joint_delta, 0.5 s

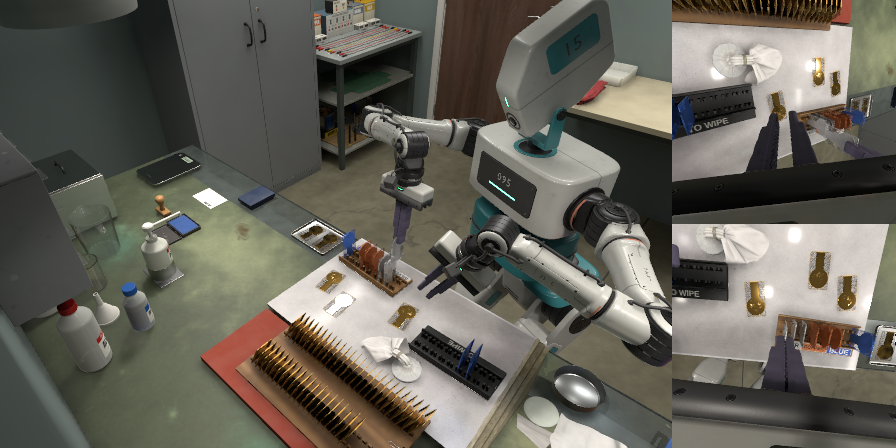R joints 103 23 -79 104 100 -100 62, 414 -49 190, 10 4 -99, 34 -94 0, 1. L joints 90 57 -69 115 103 -79 87, 446 139 188, 19 -46 -87, 41 -77 50, 16. Torso joints 250. Base. Camera 914 750 942, -30 -74 -60, -92 40 -3

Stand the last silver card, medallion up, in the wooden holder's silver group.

R424515450550416562518499 L546525431588397329522500 T501 B500500500
